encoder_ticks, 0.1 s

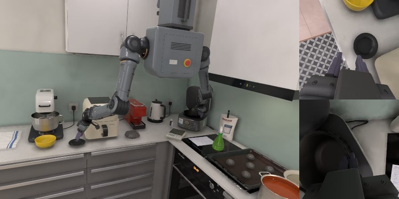R joints 6 26 26 55 -9 -47 62, 422 -690 1016, 26 -40 -88, -96 -21 -18, 8. L joints -22 13 16 88 -2 -49 55, 325 495 978, 30 31 -90, 85 -51 11, 40. Torso joints 786. Base. Camera -1031 640 1623, 87 -44 -25, -43 -90 9
2117,2344,2342,2669,1947,1515,2752,8,1802,2191,2228,3055,2023,1486,2671,40,786,0,0,2048

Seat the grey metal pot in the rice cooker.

2154,2358,2318,2610,1954,1501,2739,0,1802,2191,2227,3055,2024,1486,2671,40,786,0,0,2048
